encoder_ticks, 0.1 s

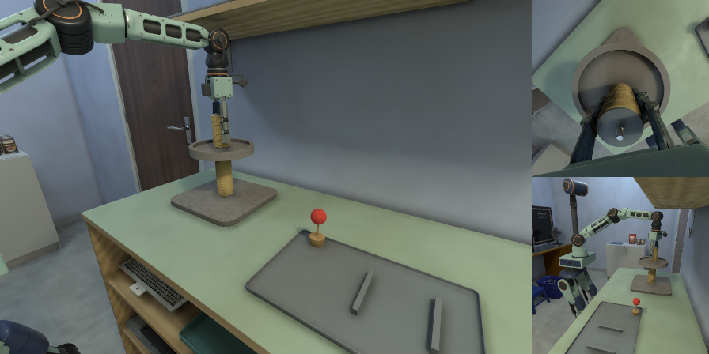R joints -17 54 -48 54 37 85 4, 665 -33 1081, 0 1 -100, -41 -91 -1, 55. Torso joints 394. Base. Camera 96 -641 1232, 75 56 -35, 59 -80 -1
1853,2658,1500,2660,2474,3020,2093,55,394,0,0,2048

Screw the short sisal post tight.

1832,2679,1438,2658,2520,3041,2403,47,394,0,0,2048
